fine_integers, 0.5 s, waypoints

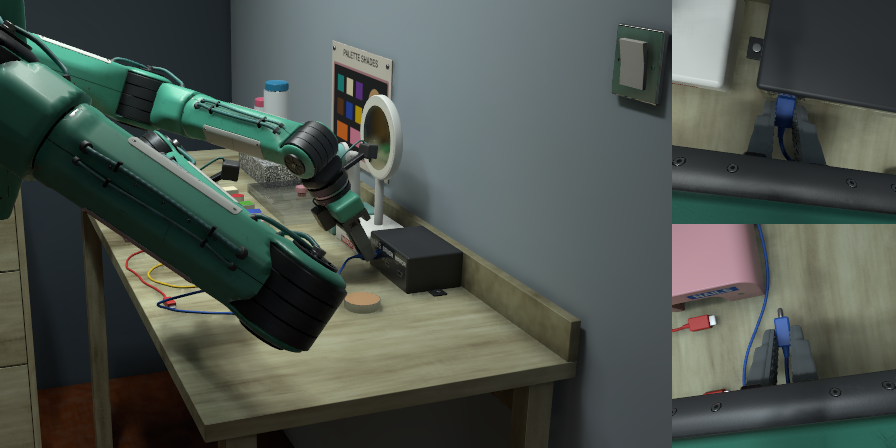R 411 -97 73, 50 -4 -86, -8 -100 0, 13. L 708 28 37, 49 -3 -87, -9 -100 -2, 17. Base. Camera -62 -1341 578, 44 85 -30, 89 -46 2
41053,-9748,7251,30125,-1162,8135,1279,70767,2832,3745,30298,-1442,7997,1677,0,0,0

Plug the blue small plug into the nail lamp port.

41080,-9735,7246,30122,-1158,8134,1,70756,2875,3741,30321,-1430,7977,3177,0,0,0
